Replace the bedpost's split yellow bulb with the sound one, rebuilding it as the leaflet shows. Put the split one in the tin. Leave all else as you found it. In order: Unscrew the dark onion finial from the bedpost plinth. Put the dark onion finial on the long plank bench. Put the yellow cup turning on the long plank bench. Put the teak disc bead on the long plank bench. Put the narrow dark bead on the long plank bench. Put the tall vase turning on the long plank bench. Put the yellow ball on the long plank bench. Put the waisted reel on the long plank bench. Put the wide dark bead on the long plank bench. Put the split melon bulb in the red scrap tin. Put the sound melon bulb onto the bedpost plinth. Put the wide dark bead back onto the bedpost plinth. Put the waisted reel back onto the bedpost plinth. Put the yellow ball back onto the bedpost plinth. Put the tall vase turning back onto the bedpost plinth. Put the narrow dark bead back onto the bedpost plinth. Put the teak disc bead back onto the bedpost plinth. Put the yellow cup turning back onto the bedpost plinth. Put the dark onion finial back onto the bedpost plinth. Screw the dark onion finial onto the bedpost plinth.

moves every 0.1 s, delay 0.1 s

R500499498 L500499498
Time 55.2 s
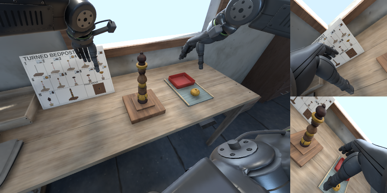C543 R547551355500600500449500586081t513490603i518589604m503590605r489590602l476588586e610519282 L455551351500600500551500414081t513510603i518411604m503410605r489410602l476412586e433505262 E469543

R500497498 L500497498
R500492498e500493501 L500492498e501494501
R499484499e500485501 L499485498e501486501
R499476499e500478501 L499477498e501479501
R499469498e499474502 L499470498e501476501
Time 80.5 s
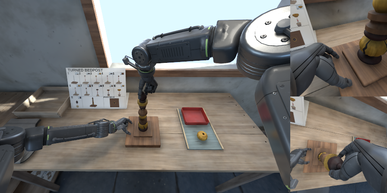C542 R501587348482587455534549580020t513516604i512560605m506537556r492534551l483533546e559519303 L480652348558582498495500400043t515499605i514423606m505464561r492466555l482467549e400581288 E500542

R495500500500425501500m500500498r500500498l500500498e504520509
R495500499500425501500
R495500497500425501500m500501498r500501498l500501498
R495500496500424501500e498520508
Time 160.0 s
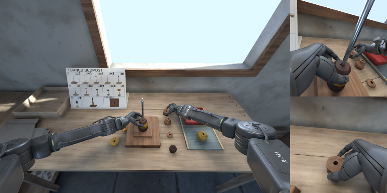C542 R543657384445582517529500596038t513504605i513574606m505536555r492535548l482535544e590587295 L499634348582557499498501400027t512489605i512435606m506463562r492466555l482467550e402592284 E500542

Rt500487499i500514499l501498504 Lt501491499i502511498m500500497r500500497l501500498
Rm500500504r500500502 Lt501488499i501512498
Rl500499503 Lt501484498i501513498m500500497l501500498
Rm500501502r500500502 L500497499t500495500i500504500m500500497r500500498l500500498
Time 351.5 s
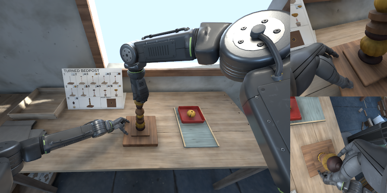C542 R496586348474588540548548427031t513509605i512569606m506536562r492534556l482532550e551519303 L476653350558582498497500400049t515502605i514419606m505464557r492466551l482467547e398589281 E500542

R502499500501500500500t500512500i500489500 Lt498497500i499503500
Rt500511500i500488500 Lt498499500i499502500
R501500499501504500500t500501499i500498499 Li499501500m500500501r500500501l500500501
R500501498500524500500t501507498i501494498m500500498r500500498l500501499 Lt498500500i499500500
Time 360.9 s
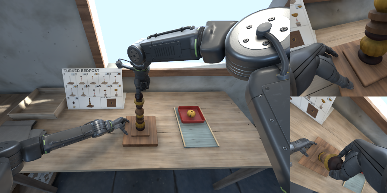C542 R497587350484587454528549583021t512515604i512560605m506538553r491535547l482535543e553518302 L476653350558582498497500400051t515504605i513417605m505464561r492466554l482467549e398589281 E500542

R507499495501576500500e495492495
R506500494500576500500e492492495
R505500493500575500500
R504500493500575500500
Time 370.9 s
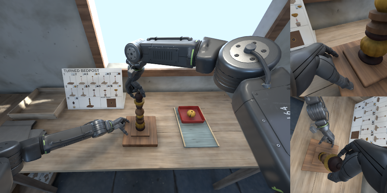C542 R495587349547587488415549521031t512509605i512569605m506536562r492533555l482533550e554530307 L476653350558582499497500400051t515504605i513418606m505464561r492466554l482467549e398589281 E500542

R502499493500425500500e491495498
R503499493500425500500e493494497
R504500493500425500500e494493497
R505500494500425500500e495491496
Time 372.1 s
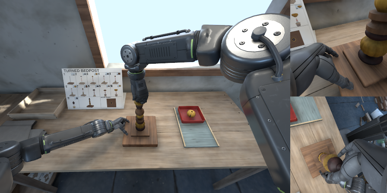C542 R497587348474587541547549426031t512509605i512569605m506536562r492533555l482533550e552520303 L476653350558582499497500400051t515504605i513418606m505464561r492466554l482467549e398589281 E500542

hold
hold
hold
R501499499t500505500i500494500
R502498499t500511500i500489500
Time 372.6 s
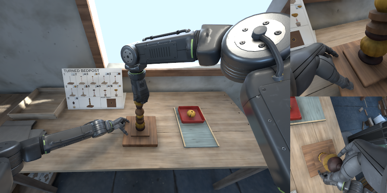C542 R497587348473587541548549427027t513511605i512566605m506536562r492533555l482533550e552520303 L476653350558582499497500400051t515504605i513418606m505464561r492466554l482467549e398589281 E500542

Rt500512500i500488500
R501499499500503500500t500501500i500496500
R499500498500521500500t501506499i501495499
R497501497500541500500t501515496i502487496m500500498r500500498l500500498e489499499
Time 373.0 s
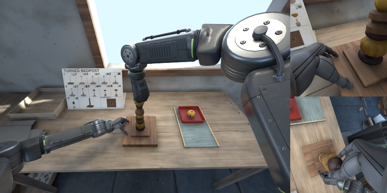C542 R497587348479587544538549422021t512514605i513560605m506536562r492533555l482533550e552520303 L476653350558582499497500400051t514504605i513418606m505464561r492466554l482467549e398589281 E500542

R496500498500556500500t502523494i503480494m500500497
R495500498500563500500r500500497
R495499499500566500500t503524494i503479494m500500497l501500498
R495500500500566500500m500500497r500500498e496507503
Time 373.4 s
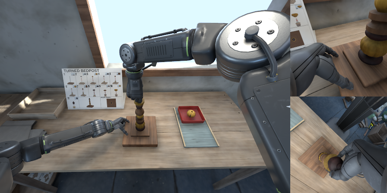C542 R496587348513587547478549415020t511516604i514560605m506536558r492533552l483533547e549520303 L476653350558582498497500400051t514504605i513418606m505464561r492466554l482467549e398589281 E500542

R496500502500566501500t504524494i502478493r500500498l501500498e500510505
R496500503500566501500m500500497r500500498l500500498e502510505
R497500504500567501500e503508504
R498500504500567500500m500500498r499500498l500500498e503507503
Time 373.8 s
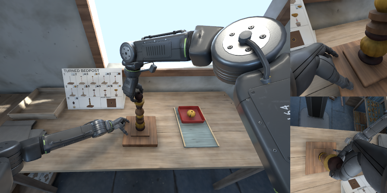C542 R496587348539587529431549446020t512515604i513560605m506536555r492533550l483533545e549522304 L476653350558582498497500400051t514504605i513417605m505464561r492466554l482467549e398589281 E500542

R499500505500567500500e504505502
R500500505501563500500m500501499r500501498l500501499e506505502
R501500503501545501500
R501500501501525501500
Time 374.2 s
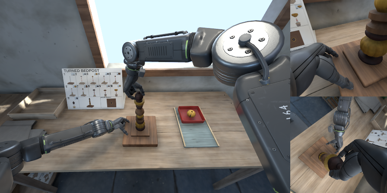C542 R495587349549587498413549503020t513515604i513559605m506537554r492534548l482534544e550523305 L476653350558582498497500400051t514504605i513417605m505464561r492466554l482467549e398589281 E500542

hold
R501500500500503500500i503479493m500501499r499501499l500501499
hold
hold
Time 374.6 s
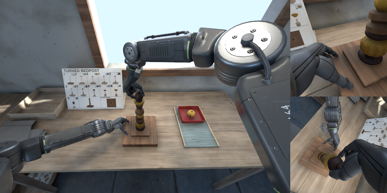C542 R495587349548587494413549511021t513515604i513559605m506538553r491535547l482535543e550523305 L476653350558582498497500400051t515504605i513417605m505464561r492466554l482467549e398589281 E500542

hold
hold
R502500499500503500500
R502500500500511500500
R502500501500521500500
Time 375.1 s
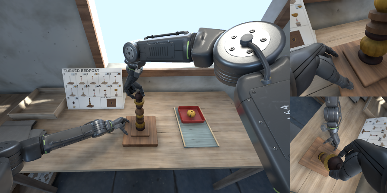C542 R495587349548587492414549514021t512515604i513559605m506538553r491535547l482535543e550523305 L476653350558582498497500400051t515504605i513417605m505464561r492466554l482467549e398589281 E500542

R502500502500527500500e502502501
R502500502500531500500
R503500502501532500500
R503500502501532500500e504500500
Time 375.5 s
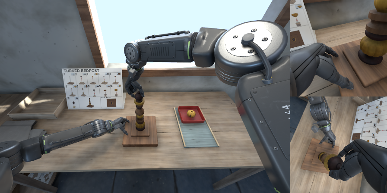C542 R496587349542587475425549545021t513515604i513559605m506538553r491535547l482535543e551523305 L476653350558582498497500400051t515504605i513417605m505464561r492466554l482467549e398589281 E500542

R503500501501532500500
R503500501500532501500
R504500501500532500500t504524494r500501500e503500500
R504500501500531500500e503500500
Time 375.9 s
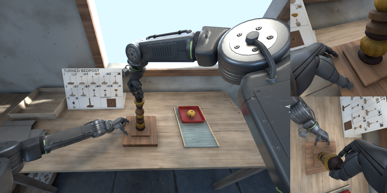C542 R496587350532587463443549566021t512515604i513559605m506538553r491535547l482535543e552522304 L476653350558582498497500400051t515504605i513417605m505464561r492466554l482467549e398589281 E500542

R504500501501531500500
R504500501501532500500
R504500500501532500500e502499500
R504500500500532500500
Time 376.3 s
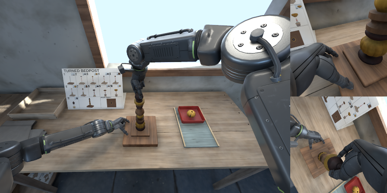C542 R496587350515587454474549584021t513515605i513559605m506538553r491536547l482535543e553521304 L476653350558582498497500400051t515504605i513417605m505464561r492466554l482467549e398589281 E500542

R504500500500532500500
R505500500500532500500
R505500499500532500500
R505500499500532500500
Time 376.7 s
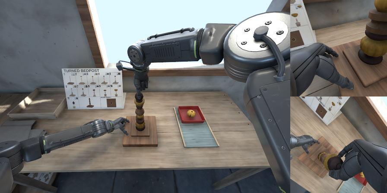C542 R497587350497587451506549587021t513515605i514559605m506538553r491536547l482535543e554519303 L476653350558582498497500400051t515504605i514417605m505464561r492466554l482467549e398589281 E500542

R505500499501532500500e501499500
R504500498501532500500e500499500
R504500498500532500500e498497499
R504500498500532500500
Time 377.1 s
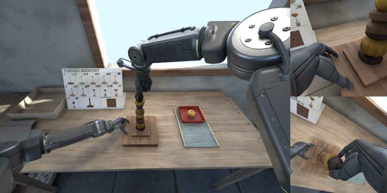C542 R497587350479587456536549579021t512515604i514559605m506538553r491536547l482535543e554518302 L476653350558582498497500400051t515504605i514417605m505464561r492466554l482467549e398589281 E500542

R504500498500532500500t506524493
R504500497500532499500
R504500497500532499500
R504500497500532500500
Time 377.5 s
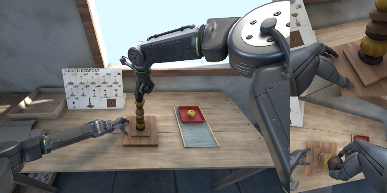C542 R497588350467587464560549564021t512515604i514559605m506538553r491536547l482535543e553516301 L476653350558582498497500400051t515504605i514417605m505464561r492466554l482467549e398589281 E500542

R503500497500532500500e498500500
R503500497500532500500
R503500497500532500500
R503500496500533499500t508524494
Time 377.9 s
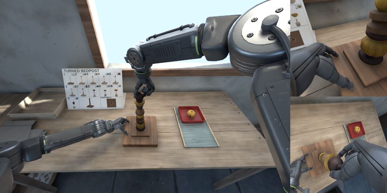C542 R497588349456587479578549539021t510515604i514559605m506538553r491536547l482535543e552515301 L476653350558582498497500400051t515504605i514417605m505464561r492466554l482467549e398589281 E500542

R502500496500533499500
R502500496500531500500t511525494
R502500496500526500500
R502500497500519500500
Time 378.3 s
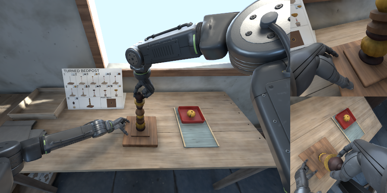C542 R498588349452587497587548508021t511515604i514559605m506538553r491536547l482535543e551514300 L476653350558582498497500400051t515504605i514417605m505464561r492466554l482467549e398589281 E500542

R501499499500497500500 L501499499500500500500
hold
hold
hold
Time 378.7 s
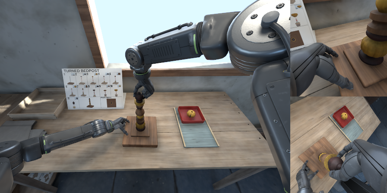C542 R497588349452587494587549512021t513515604i514559605m506538553r491536547l482535543e551514300 L476653350558582498497500400051t514504605i513417605m505464561r492466554l482467549e398589281 E500542

hold
Rt507519496i501485496 L499497499i500500501
Rt502506499i500495499 L497492499t499501500i500499500
Rt500499500i500501500 L494483499t499503499i500497499r500500501
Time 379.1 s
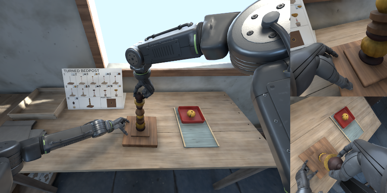C542 R497588349452587494587549513022t513514604i514560605m506538553r491536547l482535543e551514300 L475652350558582498497500400052t513504605i513417606m505464561r492466554l482467549e398589280 E500542

Rt500499500i500501500 L491475499t500504499i500496499m500500501l500500501
Rt500498500i500501500 L487467499
R501497499t500498500i500502500 L483463498
R501489499t500495500i500506500m500500501r500499501l500499501 L478462496
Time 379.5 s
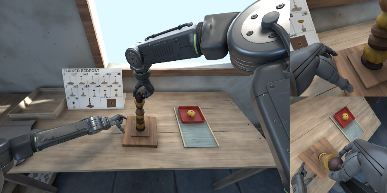C542 R498587349452587494587548512026t512511604i514562605m506538553r491536547l482535543e551514300 L470641350558582498497500400057t513508604i513413604m505464562r492466555l482467550e393582279 E500542

R503480498t501492500i500511500m500499505r500499504 L475463494
R512471493t500488500i499515500r500499503l500499504e510485490 L472464492
R524467488t500485500i499517500m500500505r500499506e521479486 L470466490
R541472480t500487499i499515499m499500505l501498503e537476481 L469467489
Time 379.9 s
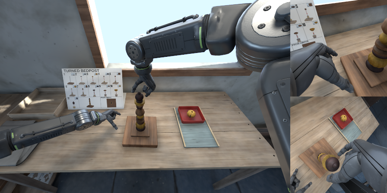C542 R501580348452588494587548512046t512499605i513579606m506537558r492534551l482534546e555510297 L462631348558582499497500400057t513508604i513413604m505464562r492466555l482467550e386573274 E500542

R555481474l501499503e550478478 L470468489
R563489470m500499503r500500502e557481475 L472471490
R564494470e557486473 L475474491
R554496474l500500501e547491476 L481480493
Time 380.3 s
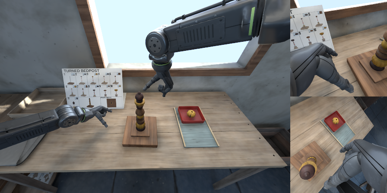C542 R521574338451587495586549512058t513492604i513587604m505536562r492534555l482533549e572502288 L451621345558582499497500400057t513508604i513413604m505464562r492466555l482467550e380565266 E500542

R540498480l500500501 L487486495
R524499487 L493493497
hold
hold
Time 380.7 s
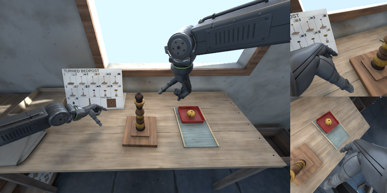C542 R529574334452587494586549512058t513491604i513587604m505536562r492534555l482533550e581501283 L448618344558582498497500400057t513508604i513413604m505464562r492466555l482467550e379563263 E500542

L500499499
hold
hold
hold
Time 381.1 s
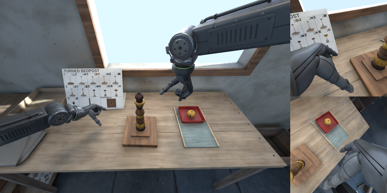C542 R529574334452587494587548512058t513491604i513587604m505536562r492534555l482533550e582501283 L448618344558582498497500400057t513508604i513413604m505464562r492466555l482467550e379563263 E500542

hold
hold
hold
hold
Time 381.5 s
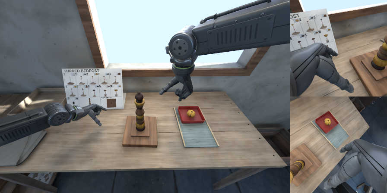C542 R529574334452587494587548512058t513491604i513587604m505536562r492534555l482533550e581501283 L448618344558582498497500400057t513508604i513413604m505464562r492466555l482467550e379563263 E500542

hold
hold
hold
hold
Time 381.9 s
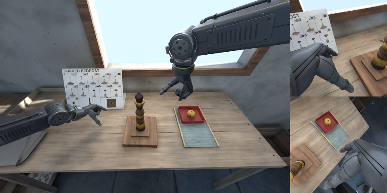C542 R529574334452587494587548512058t513491604i513587604m505536562r492534555l482533550e581501283 L448618344558582498497500400057t513508604i513413604m505464562r492466555l482467550e379563263 E500542

done
